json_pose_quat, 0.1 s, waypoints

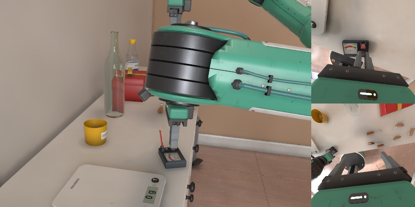R 557 -339 304, 0 0 -100, 0 -100 0, 110. L 512 -73 43, 0 1 -100, 23 -97 0, 10. Camera 442 701 441, 15 -93 -35, -98 -18 5
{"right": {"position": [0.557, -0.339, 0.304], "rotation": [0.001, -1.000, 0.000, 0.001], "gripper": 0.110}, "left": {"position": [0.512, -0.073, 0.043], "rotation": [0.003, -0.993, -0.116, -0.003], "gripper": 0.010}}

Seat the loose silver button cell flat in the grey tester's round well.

{"right": {"rotation": [0.000, -1.000, 0.000, 0.000]}, "left": {"position": [0.511, -0.073, 0.041], "rotation": [0.001, -0.994, -0.112, -0.002], "gripper": 0.000}}
